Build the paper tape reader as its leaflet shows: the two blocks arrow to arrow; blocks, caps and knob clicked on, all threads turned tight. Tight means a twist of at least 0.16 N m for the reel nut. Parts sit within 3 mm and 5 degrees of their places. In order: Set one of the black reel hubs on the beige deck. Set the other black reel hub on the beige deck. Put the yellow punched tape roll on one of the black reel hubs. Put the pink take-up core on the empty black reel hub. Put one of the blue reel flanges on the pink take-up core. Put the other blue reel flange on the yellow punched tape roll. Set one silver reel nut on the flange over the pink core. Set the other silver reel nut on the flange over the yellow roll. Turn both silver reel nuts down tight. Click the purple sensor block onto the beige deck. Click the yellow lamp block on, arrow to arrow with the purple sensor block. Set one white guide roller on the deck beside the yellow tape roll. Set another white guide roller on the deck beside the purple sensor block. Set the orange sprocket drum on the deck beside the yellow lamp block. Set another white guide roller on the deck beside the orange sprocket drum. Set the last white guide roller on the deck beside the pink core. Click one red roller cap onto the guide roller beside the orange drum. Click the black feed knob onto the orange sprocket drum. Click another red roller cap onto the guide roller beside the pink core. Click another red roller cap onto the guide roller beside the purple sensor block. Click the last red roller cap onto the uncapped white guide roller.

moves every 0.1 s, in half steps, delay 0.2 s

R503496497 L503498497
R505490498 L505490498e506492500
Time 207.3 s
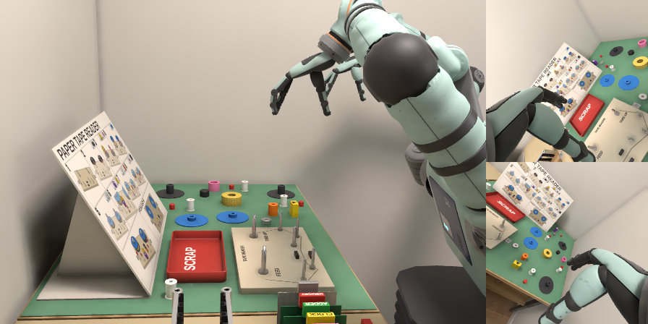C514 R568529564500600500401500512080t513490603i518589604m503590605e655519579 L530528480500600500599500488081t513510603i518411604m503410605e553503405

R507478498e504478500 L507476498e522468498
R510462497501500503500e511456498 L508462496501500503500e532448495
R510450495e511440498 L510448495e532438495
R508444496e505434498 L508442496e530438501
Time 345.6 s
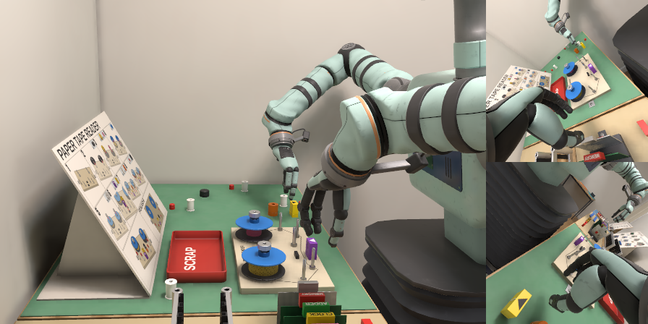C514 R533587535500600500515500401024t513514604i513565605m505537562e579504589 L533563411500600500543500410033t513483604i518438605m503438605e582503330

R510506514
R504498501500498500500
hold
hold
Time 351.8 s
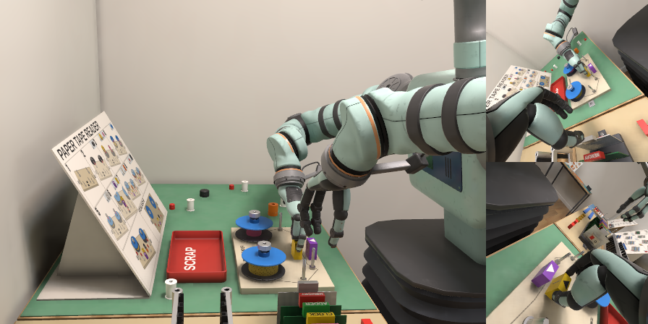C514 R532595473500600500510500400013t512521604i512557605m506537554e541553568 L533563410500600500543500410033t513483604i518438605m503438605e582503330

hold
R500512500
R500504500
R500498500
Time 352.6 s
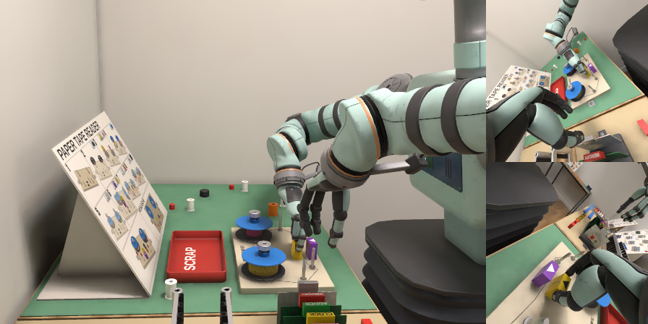C514 R532595473500600500510500400014t512521604i512556605m506538553e541553567 L533563410500600500543500410033t513483604i518438605m503438605e582503330

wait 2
Rt502521494i503479493
Rt500501500i500499500
Rt500499500i500501500
Rt500499500i500501500
Rt500499499i500502499
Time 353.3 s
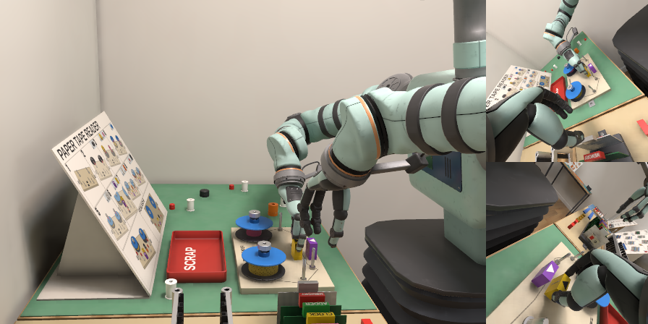C514 R532594473500600500510500400016t512519604i512558605m506538553e541553568 L533563410500600500543500410033t513483604i518438605m503438605e582503330

Rt500498500i500502500
Rt500497500i500504500
Rt500497500i500502500
R502490501t500496500i500504500m500499504
R502476501t501497500m500500505
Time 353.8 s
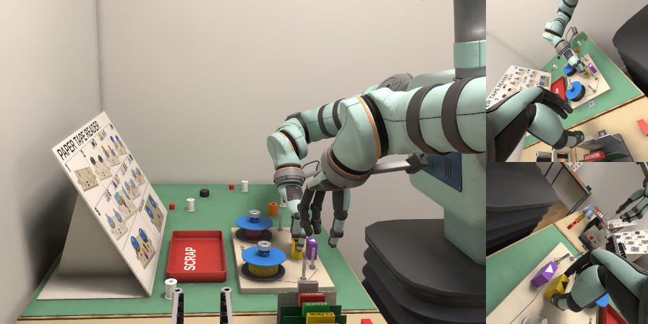C514 R532594473500600500510500400021t512516604i512561605m505538553e541553568 L533563410500600500543500410033t513483604i518438605m503438605e582503330

R502466501t501499500m500500505
R502462501i501501500m500500505
R502470501m500499504
Rm500499504
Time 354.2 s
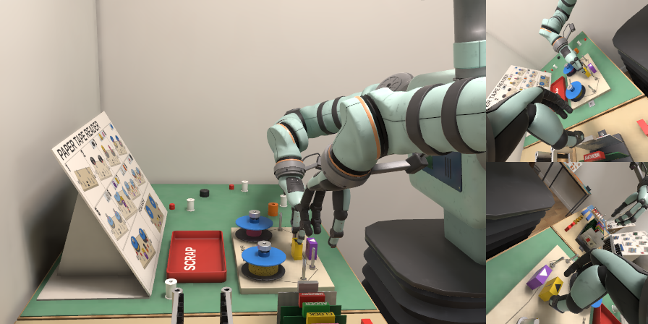C514 R532589473500600500510500400025t512514604i512564605m505538558e540550568 L533563410500600500543500410033t513483604i518438605m503438605e582503330

R502494501
hold
hold
Ri500501501m500500501
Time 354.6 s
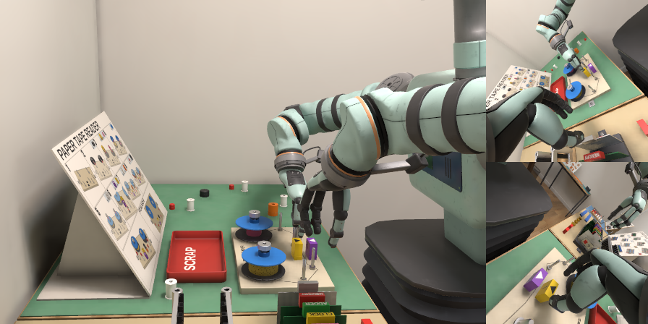C514 R532586473500600500510500400024t512514604i513564605m505537562e539547568 L533563410500600500543500410033t513483604i518438605m503438605e582503330

Rt500494502i501508502m499501510
Rt500486501i504516501m498512529
Rt500479499i505518499m499537540
Rt500481498i505517498m501549533
Ri504511498m501542516
Rm502525503
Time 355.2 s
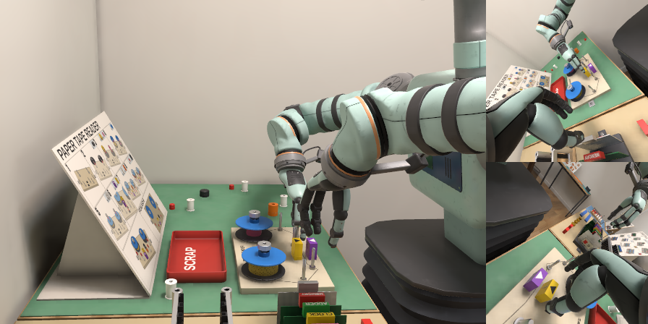C514 R532586473500600500510500400047t512502605i516578607m504545589e539547568 L533563410500600500543500410033t513483604i518438605m503438605e582503330

hold
hold
R496480509500502500500t500509501i500495501m500493499
R489464524t500515501i500490501m500489499
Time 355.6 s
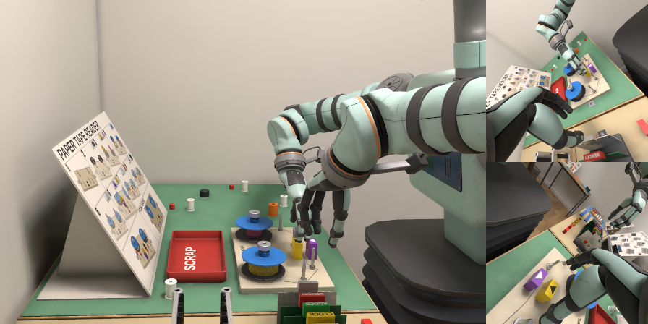C514 R532586473500600500510500400080t512490603i520589604m505588606e539547568 L533563410500600500543500410033t513483604i518438605m503438605e582503330

R477466551500506500500i500488501m500489500
R465472577500508500500t500512500i500492499m500488500
R458482589500508500500t500512500i500493499m500488500
R455492592500508500500t500514500i500491499m500488500
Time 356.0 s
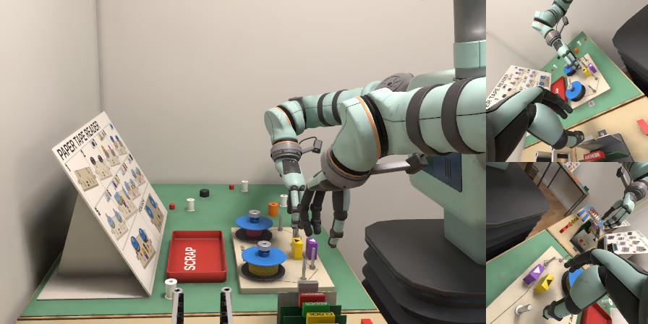C514 R528581479500600500507500400064t512502605i520579606m506580605e542541573 L533563410500600500543500410033t513483604i518438605m503438605e582503330

R449500590502508501500i500489500m500488500
R444504586502508501500t500504500i500488500m500495500
R442508581502508501500t500503500i500495500m500495500
R437510577502508501500i500495500m500496500
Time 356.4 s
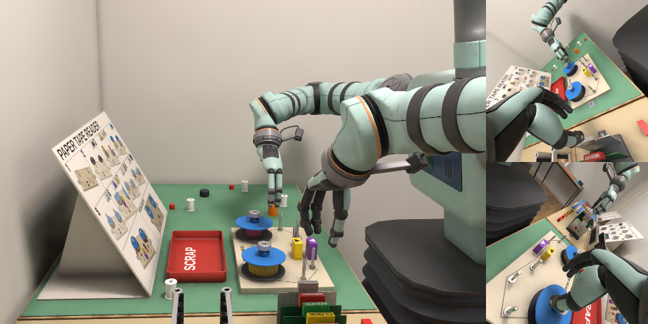C514 R518579499500600500501500400039t512516605i520568605m506566605e554532584 L533563411500600500543500410033t513483604i518438605m503438605e582503330

R433512575502506501500t501504499i500498499m500497499
R430514572502508501500t502517496i500491499m500491498
R428516567502508501500t500504500i500498500m500498500
R427518564502508501500t501515496i499493499m500492498
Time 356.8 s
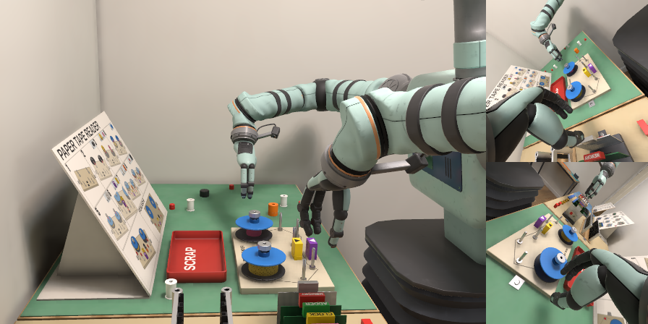C514 R504581517500600500496500400030t512518604i520561605m506560605e558531586 L533563411500600500543500410033t513483604i518438605m503438605e582503330

R425518564501508503500t499492502i500503501m500504501
R424520561501508503500
R422520558502508501500i501504501
R426518555502506501500
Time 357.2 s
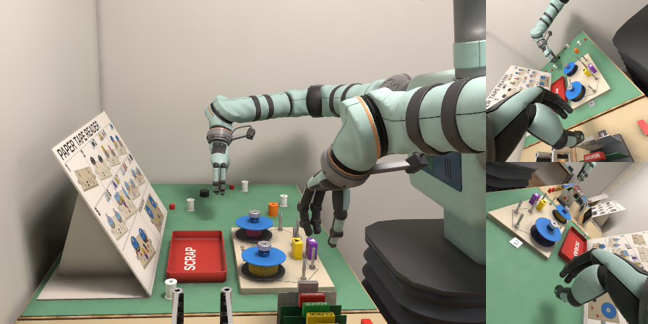C514 R487586533500600500489500401012t513530602i519556605m506554604e554535583 L533563411500600500543500410033t513483604i518438605m503438605e582503330

R441516544502506501500
R461510530
R482502514504502501500
R495498502
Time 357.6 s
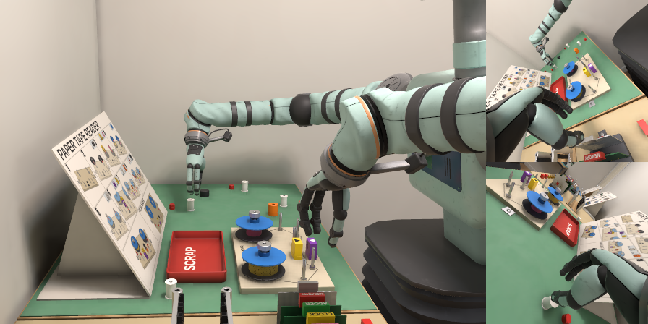C514 R472590545501600499484499401027t512520605i520559606m506560605e544541575 L533563411500600500543500410033t513483604i518438605m503438605e582503330

hold
hold
hold
hold
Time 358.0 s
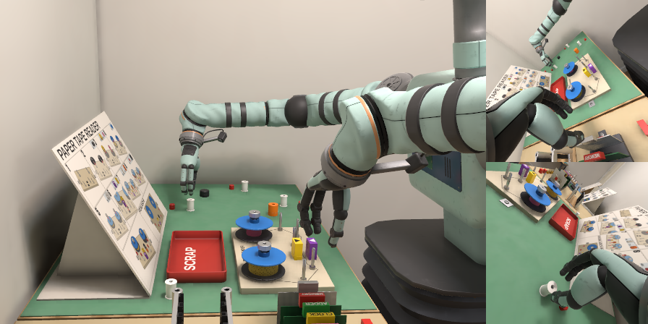C514 R469591548500600500483500401027t512520605i520559606m506560605e542541573 L533563411500600500543500410033t513483604i518438605m503438605e582503330

R503496497
R504496495
hold
hold
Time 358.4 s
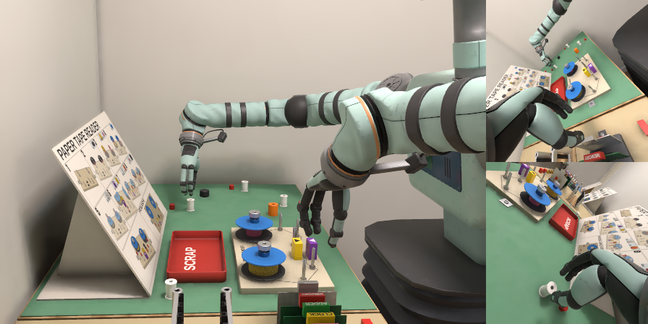C514 R469591547500600500483500401027t512520605i520559606m506560605e542541573 L533563411500600500543500410033t513483604i518438605m503438605e582503330

hold
R502516501499500502500
R504536501
R504538501
R502530501t500505500i500496500m500498500
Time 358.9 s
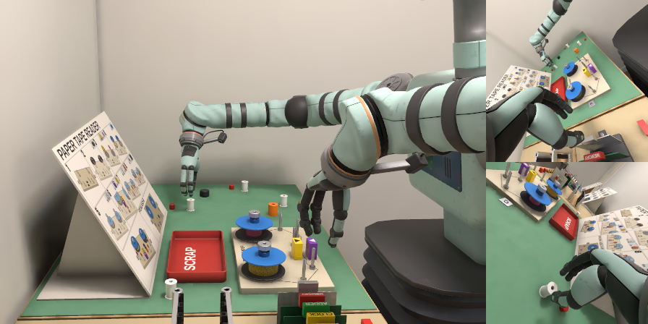C514 R469593547500600500483500401027t512520605i520559606m506560605e542542573 L533563411500600500543500410033t513483604i518438605m503438605e582503330

R503518499t500507500i500494500m500495500
R503504499
Rt500506500i500494500m500495500
Rt500505500i500494500m500495500
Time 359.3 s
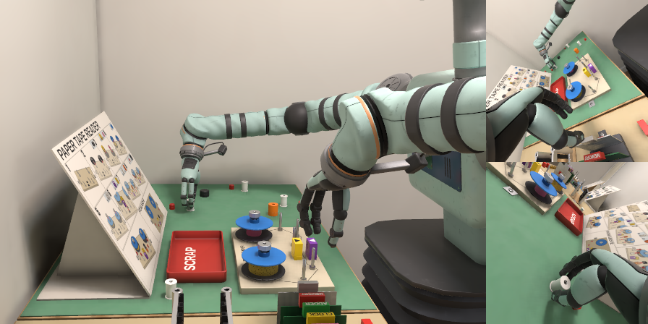C514 R469600547500600500483500401022t513523605i520557606m506558605e542546572 L533563411500600500543500410033t513483604i518438605m503438605e582503330

Rt500505500i500494500
R502494501t500500499i500499499m500495500
R502484501m500495500
R503468497t501507498i499495498m500499499
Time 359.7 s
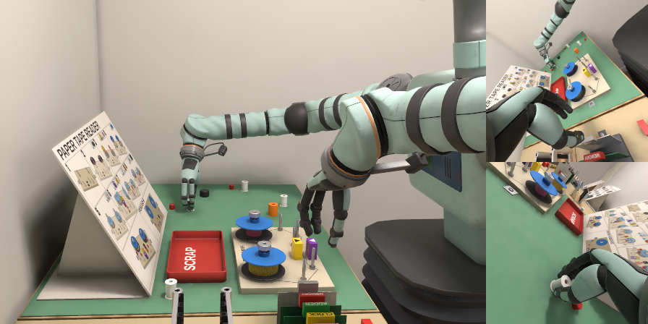C514 R469600547499600500483500401013t512527605i521552606m506552605e542546572 L533563411500600500543500410033t513483604i518438605m503438605e582503330

R514454486t501512497i499493499m500499499
R530448473t501511498i499494499m500500499
R547450454498500499500t501510498m500498499
R561454435t501510497i498493498m499496498
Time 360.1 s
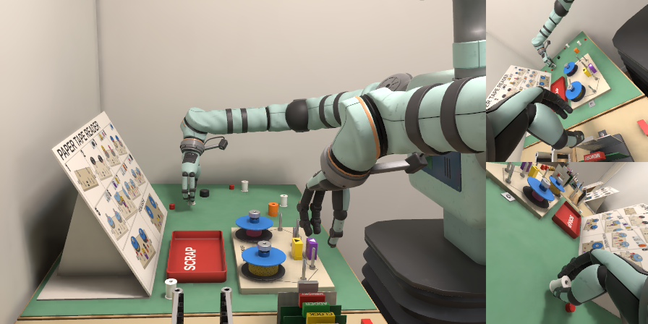C514 R470594546499600500483500401011t512527605i521551606m506551605e544543574 L533563411500600500543500410033t513483604i518438605m503438605e582503330

R567460429t502511497i498492498e532468529
R570468428t502512496m499495498
R571472426t502512496i499491497
R573474425
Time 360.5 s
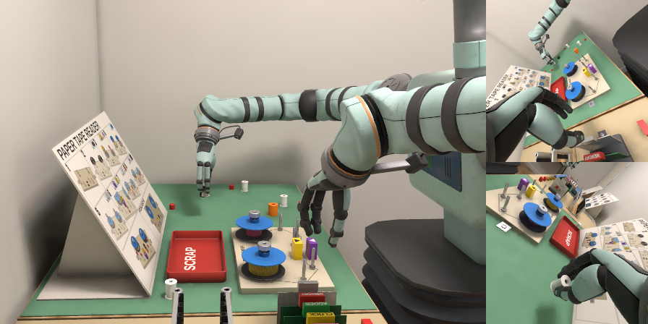C514 R482585533499600500483500401010t512528605i520551606m505551605e551536581 L533563411500600500543500410033t513483604i518438605m503438605e582503330

R571476424
R568476423
R566478420
R563480417
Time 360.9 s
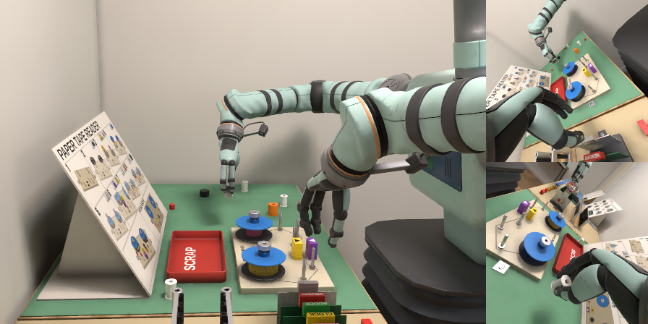C514 R497580517499600500483500401009t512529605i521550606m505551605e556531585 L533563411500600500543500410033t513483604i518438605m503438605e582503330

R560482416
R557486412
R553488411
R549490409
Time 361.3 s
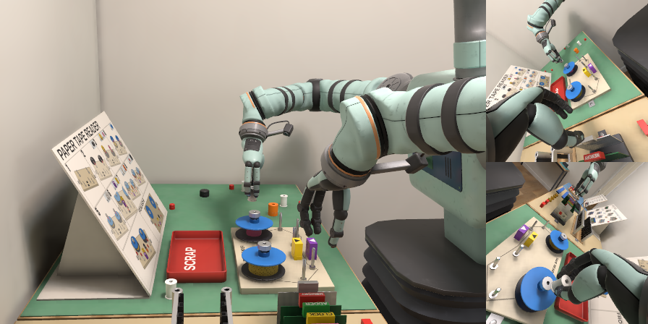C514 R510576498499600500483500401009t512529604i521550606m505551605e552531583 L533563411500600500543500410033t513483604i518438605m503438605e582503330

R546492406
R544494405
R542500407
R540506406
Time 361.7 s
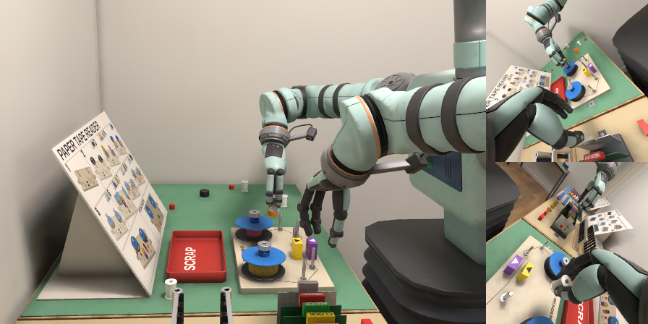C514 R521574478500600500483500401009t512529604i521550606m505551605e539536572 L533563411500600500543500410033t513483604i518438605m503438605e582503330

R539518408
R535528419
R525536445
R514536473
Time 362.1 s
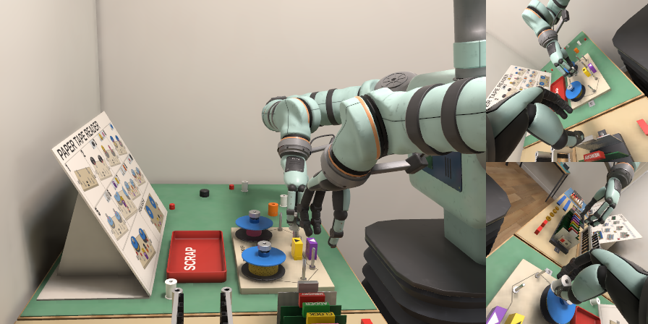C514 R529577457500600500484500401009t512529604i521550606m505551605e526542552 L533563410500600500543500410033t513483604i518438605m503438605e582503330

R507522492
hold
hold
hold
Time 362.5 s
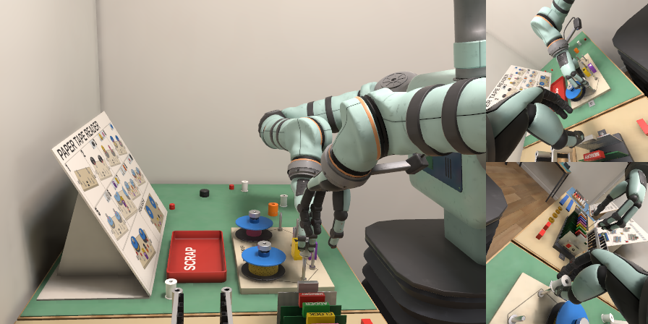C514 R533584448500600500483500401009t512529604i521550606m505551605e524548544 L533563410500600500543500410033t513483604i518438605m503438605e582503330

hold
hold
R500498504
hold
hold
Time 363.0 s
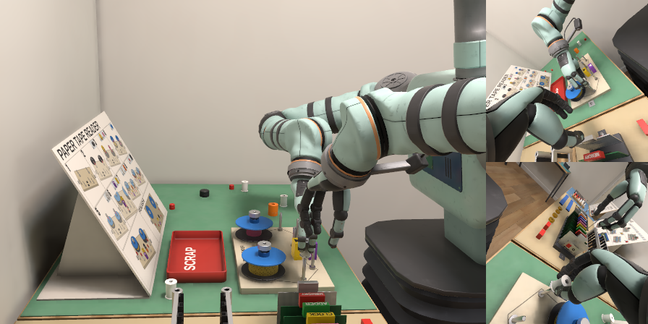C514 R532584448500600499483499401009t512529604i521550606m505551605e524549544 L533563410500600500543500410033t513483604i518438605m503438605e582503330

R501496503
hold
hold
R501502503496500499500
R501508503493500495500
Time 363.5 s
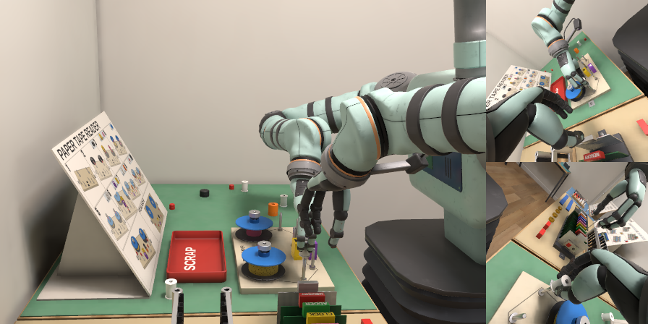C514 R532584449500600499483499401009t512529604i521550606m505551605e524549544 L533563410500600500543500410033t513483604i518438605m503438605e582503330

R503512503i497492497m501495498
R503516503
R502528501
R502540501t501509498i499493498m500496499e516538502
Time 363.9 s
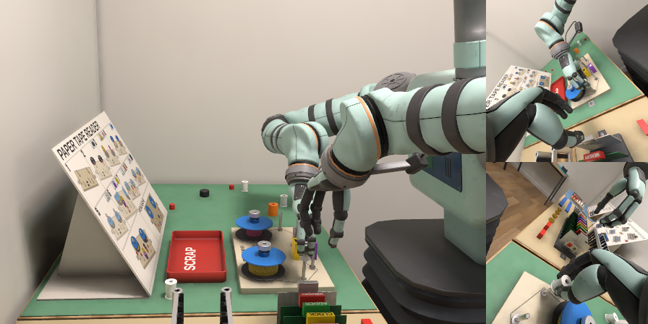C514 R532586449502600496483497401009t512529605i521550606m505551605e526551546 L533563410500600500543500410033t513483604i518438605m503438605e582503330

R501536503t500503499i500498499m500499499
R501526503t500499500i500501500m500501500
R504512501
R504502501t500498500i500502500m500502500
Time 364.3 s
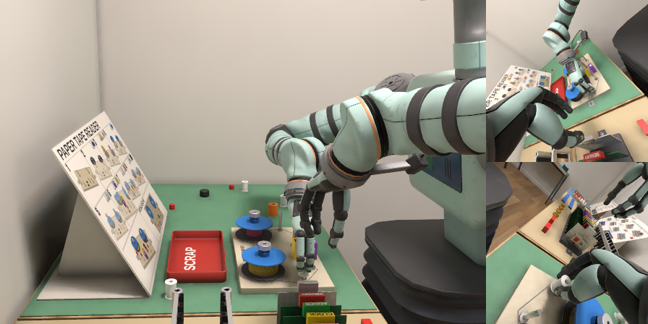C514 R532594449502600496484497401010t512528605i521551606m506552605e529558546 L533563410500600500543500410033t513483604i518438605m503438605e582503330

Rt500498500i500502500m500503500
Rt500494500i500507500m500506500
Ri499506499m500506500
Rt501496499i499504499m500503500
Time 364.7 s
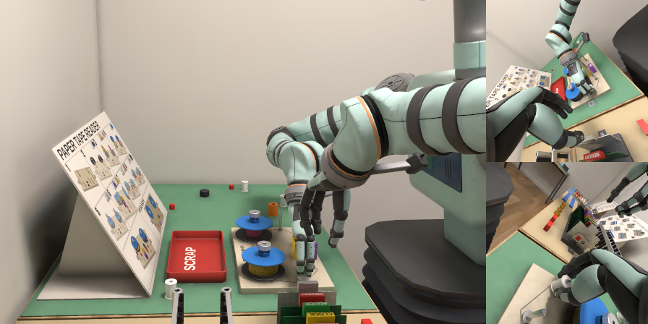C514 R532596449502600497483497401015t512526605i521553606m506554605e530559546 L533563410500600500543500410033t513483604i518438605m503438605e582503330

R501496503t501499499i499500499m500499500
R501480503t501497500i500502500m500501500
R500462500
R487444495
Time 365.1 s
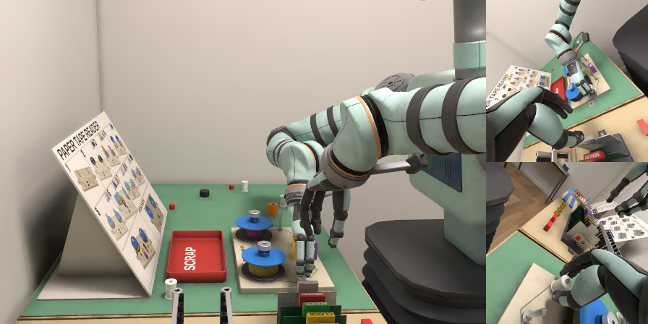C514 R532595449502600497483497401024t512521604i520558605m506558605e530559547 L533563410500600500543500410033t513483604i518438605m503438605e582503330

R469432491t500499500
R444450485502500501500
R420478479
R412496478
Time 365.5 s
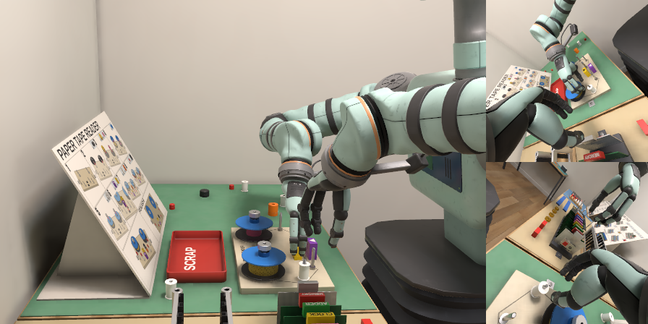C514 R527583448502600497483497401028t513519605i520560605m506560605e525550545 L533563410500600500543500410033t513483604i518438605m503438605e582503330

R409504481501500503500
R408508483e492506465
R410508483501502503500e493510461
R410512483e493506457
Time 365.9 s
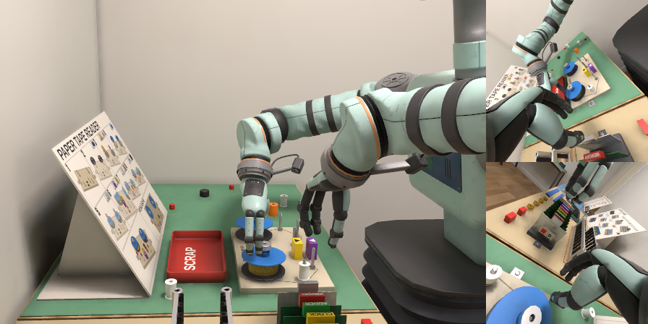C514 R507583443501600498484499401028t513519604i520560605m506560605e522546539 L533563410500600500543500410033t513483604i518438605m503438605e582503330

R409514485501500503500
R409514485
R414518485500500504500
R435522491
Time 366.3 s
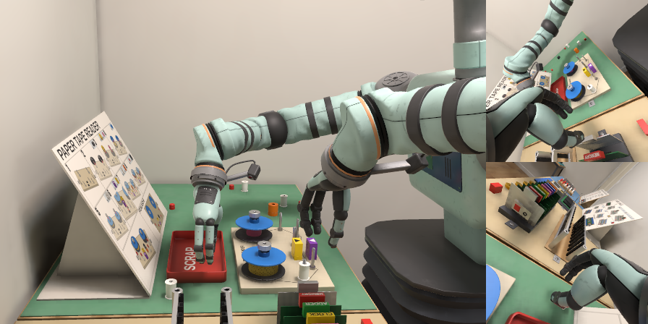C514 R486586439501600500484500401028t513519604i520560605m506560605e520547530 L533563410500600500543500410033t513483604i518438605m503438605e582503330

R459520495501502503500
R481512499
hold
hold
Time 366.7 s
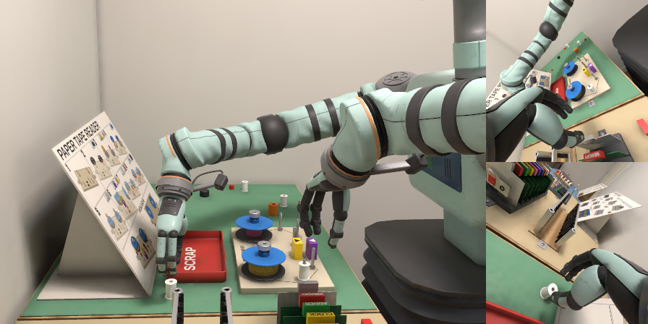C514 R473591437501600500483500401028t513519604i520560605m506560605e519547519 L533563410500600500543500410033t513483604i518438605m503438605e582503330

hold
R501518503499500502500
R501536503
R501538503
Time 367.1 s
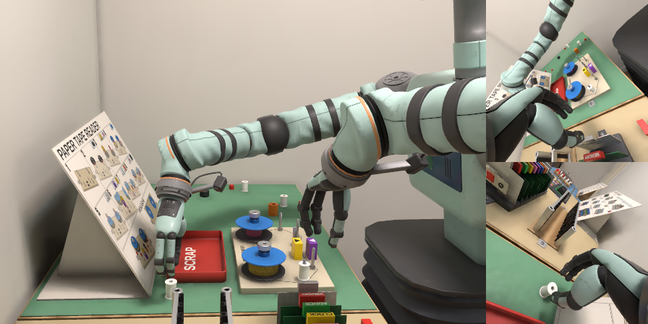C514 R473591437500600500483500401028t513519604i520560605m506560605e519548518 L533563410500600500543500410033t513483604i518438605m503438605e582503330

R503530503t500503500i500498500m500498500
R504518501t500505500i500496500m500495500
Ri500496500
R501498503t500505500i500496500m500495500
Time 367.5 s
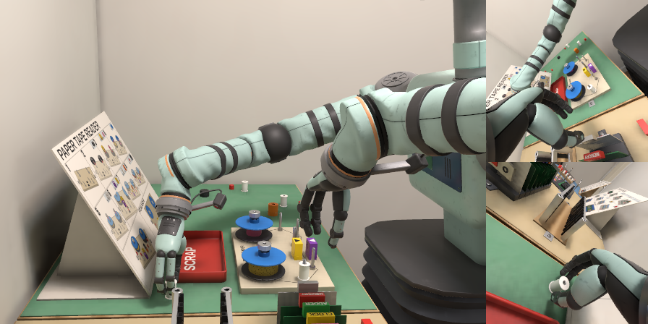C514 R473600437500600500483500401026t513520604i520559605m506559605e520552517 L533563410500600500543500410033t513483604i518438605m503438605e582503330

Rt500504500i500496500m500495500
Rt500504500i500496500m500495500
R504494501t500504500i500495500m500495500
R504484501t500504500i500495500m500495500
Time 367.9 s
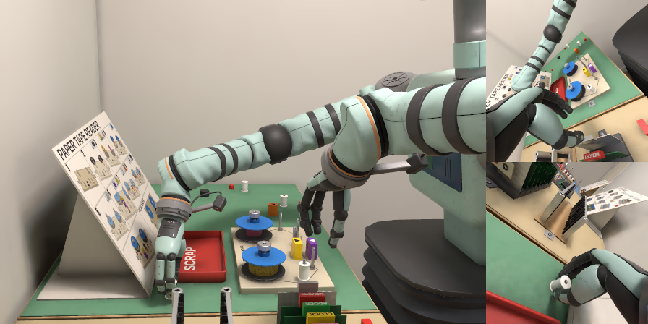C514 R473600437499600500483500401015t513525604i520554605m506553605e521552517 L533563410500600500543500410033t513483604i518438605m503438605e582503330

R503468503500498500500t500499500i500495500m499500500
R511452506500494500500t500504499i499499500m500498499
R524440509499490502500t501509497i499498499m500497498
R549440516500484500500t501513496i499498498m500495498
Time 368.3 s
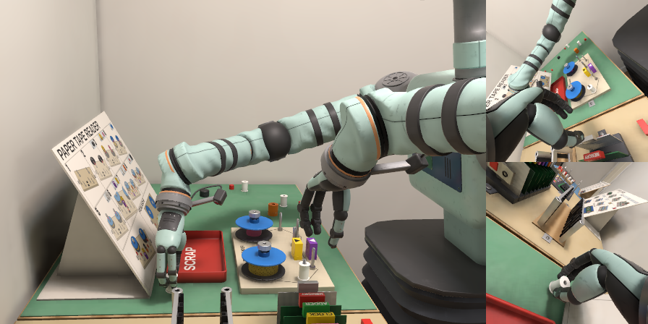C514 R473596437499600500484500401012t513525605i520550606m505550606e520551518 L533563410500600500543500410033t513483604i518438605m503438605e582503330

R574446524500480500500i499496498
R589458529500480500500i499495498
R595470531501480498500
R597478532501480498500
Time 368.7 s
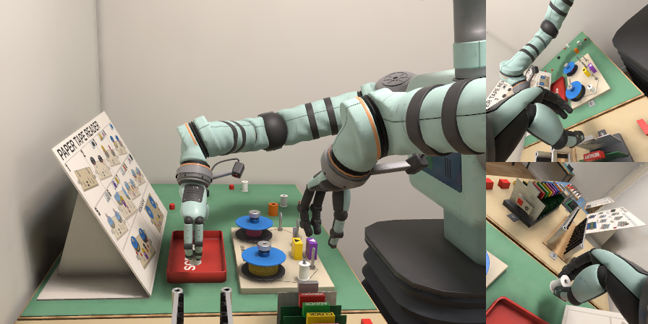C514 R485584441498600500496500400010t513528604i520551605m506550605e519547526 L533563410500600500543500410033t513483604i518438605m503438605e582503330

R597482532501480498500
R596484534501480496500
R597486537501480496500
R597490539499480497500
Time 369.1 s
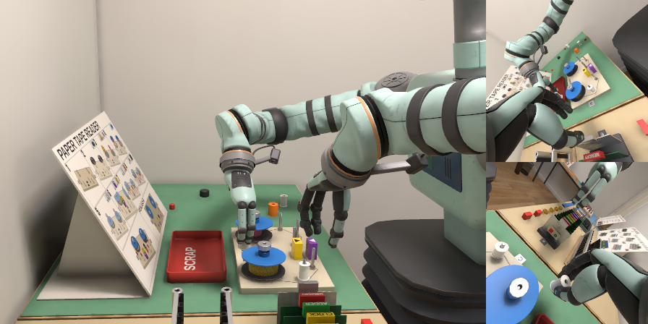C514 R506580447498600500511500401010t513528604i520551605m505550605e521546538 L533563410500600500543500410033t513483604i518438605m503438605e582503330

R595492542499482497500
R592500545501482498500
R584512544501482498500
R559524531501484498500
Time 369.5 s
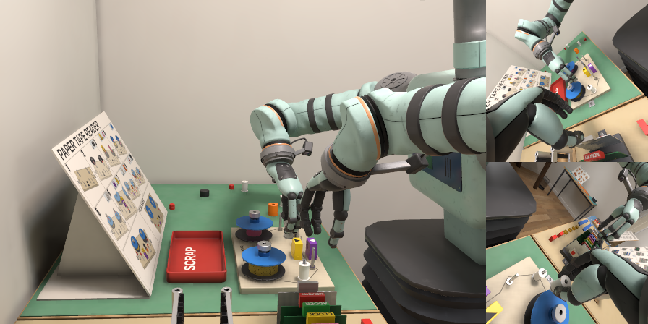C514 R527578456498600499525500403010t513528604i520551605m505550605e525545548 L533563410500600500543500410033t513483604i518438605m503438605e582503330

R532532516501488498500
R514520508
hold
R502498501
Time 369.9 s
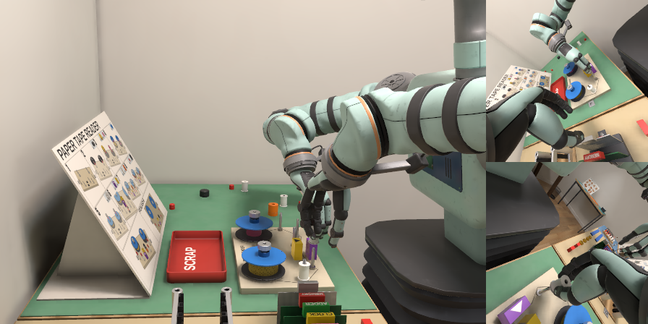C514 R538584461499600499535500406010t513528604i520551605m505550605e529549554 L533563410500600500543500410033t513483604i518438605m503438605e582503330

R502498501
R502500501
R501504503496500499500
R499510502494500498500
R499514502496500499500
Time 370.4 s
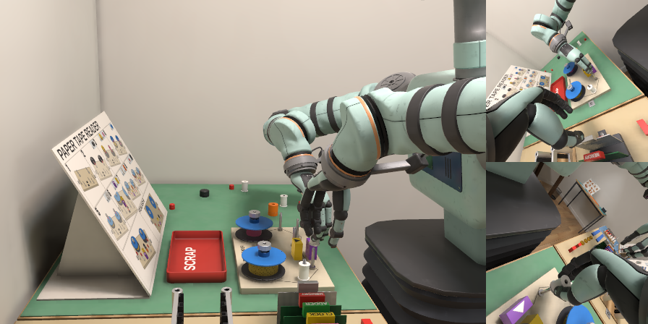C514 R538584461499600499535500406010t513528604i520551605m505550605e529549554 L533563410500600500543500410033t513483604i518438605m503438605e582503330

R502516501498500499500
R502526501
R502538501t500507498i499496499m500496498
R502536501t500502499i500499499m500499499
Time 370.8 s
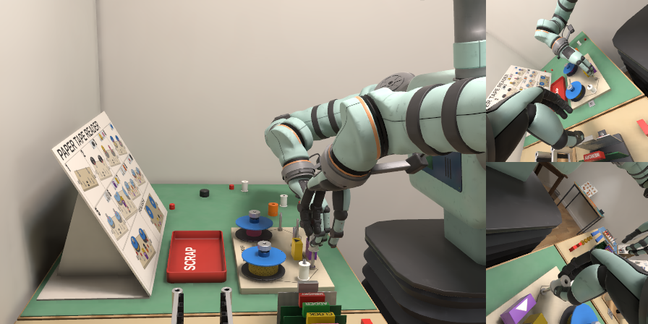C514 R538587461501600497535497406010t513528604i520551605m505550605e532553556 L533563410500600500543500410033t513483604i518438605m503438605e582503330

R502526501t500499500i500501500m500501500
R502512501t500499500i500502500
Rt500498500i500502500m500502500
Rt500498500i500503500m500503500
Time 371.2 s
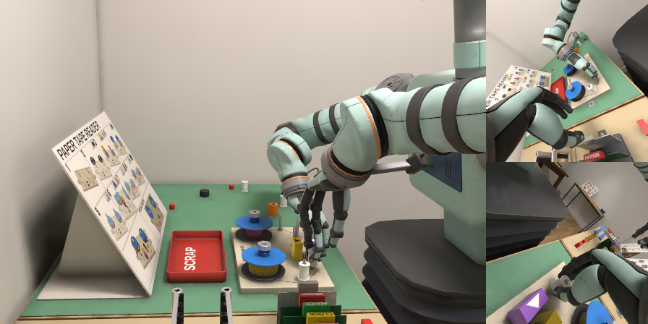C514 R538595461501600497535497406012t513527604i520552605m506551605e534558556 L533563410500600500543500410033t513483604i518438605m503438605e582503330

Rt500496500i500504500m500505500
Rt500497500i500503500m500505500
R504492501t500497500i500502500m500504500
R504472501t500496500i500503500m500504500
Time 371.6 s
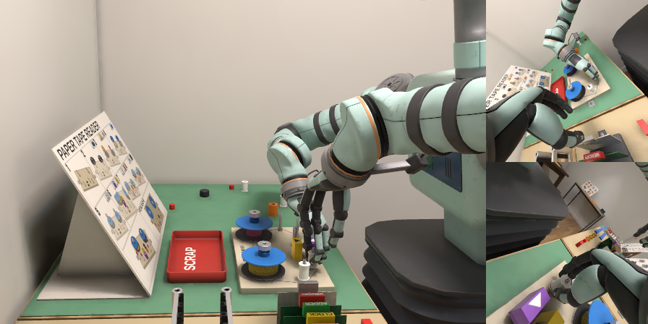C514 R538596461501600497535497406017t513524604i520555605m506554605e534558556 L533563410500600500543500410033t513483604i518438605m503438605e582503330

R503452510
R504442536t500494500i500505500m500505500
R507442567e522452562
R513460590e548456582
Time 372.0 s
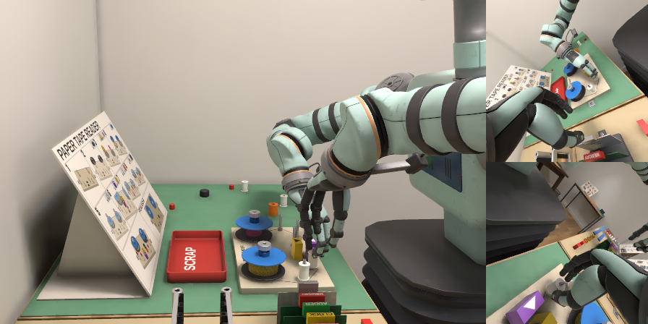C514 R538590462500600497535497406025t513520604i520558605m506559605e533554556 L533563410500600500543500410033t513483604i518438605m503438605e582503330

R514482606503500499500e571454591
R510496610
R504502608
R496506607
